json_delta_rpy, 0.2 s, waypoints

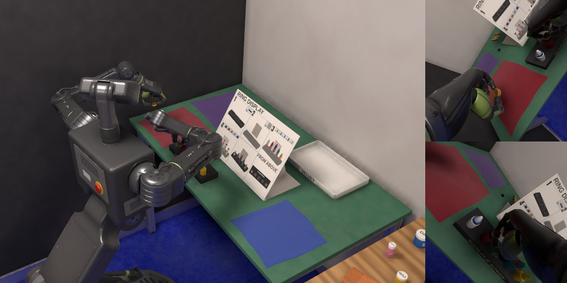R 450 169 72, 9 -14 -99, 99 11 7, 8, tips 17 31 106, 18 64 107, 6 44 68, -10 42 60, -22 40 54. L 467 407 157, 9 10 -99, -85 53 -3, 9, tips 17 -30 107, 18 -63 107, 6 -44 67, -10 -41 60, -21 -40 54. Base. Camera -587 -1201 1347, 53 61 -59, 76 -66 1

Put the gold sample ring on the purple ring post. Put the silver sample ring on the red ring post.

{"right": {"position": {"x": 0.1, "y": 0.1, "z": 0.0}, "thumb": {"thumb_x": 0.0, "thumb_y": -0.5, "thumb_z": 0.0}, "index": {"index_x": 0.0, "index_y": 0.6, "index_z": 0.1}, "middle": {"middle_x": 0.0, "middle_y": 0.0, "middle_z": -0.4}, "ring": {"ring_x": -0.1, "ring_y": 0.0, "ring_z": -0.2}, "little": {"little_x": 0.7, "little_y": 0.1, "little_z": -0.8}}, "left": {"position": {"x": -0.1, "y": 0.2, "z": -0.1}, "grip": 0.05, "thumb": {"thumb_x": 0.3, "thumb_y": -2.2, "thumb_z": -1.0}, "index": {"index_x": -0.2, "index_y": 2.6, "index_z": -1.2}, "middle": {"middle_x": 0.0, "middle_y": 0.0, "middle_z": -0.4}, "ring": {"ring_x": -0.1, "ring_y": -0.1, "ring_z": -0.7}, "little": {"little_x": 0.4, "little_y": 0.0, "little_z": 0.1}}}
